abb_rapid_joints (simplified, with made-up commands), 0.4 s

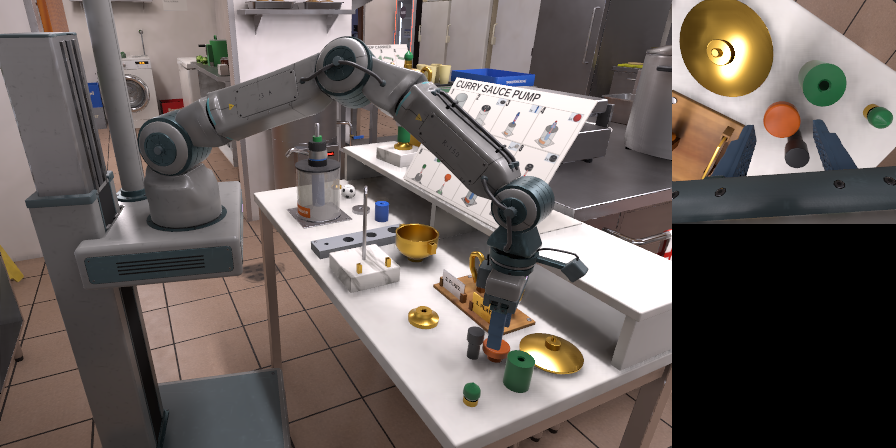R joints 22 64 -28 65 30 58 -11, 586 -390 60, 0 0 -100, -66 -75 0, 58. Torso joints 495. Base. Camera 212 -935 527, 17 90 -41, 98 -18 0
MoveAbsJ [22.4,63.7,-28.0,65.4,29.9,57.8,-11.2], v10, fine, tool0;
g_MoveTo 58.2;
Set_torso [494.5];
Set_base [0.0,0.0,0.0];

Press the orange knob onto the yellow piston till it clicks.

MoveAbsJ [22.4,63.9,-27.9,65.5,29.9,57.5,-11.2], v10, fine, tool0;
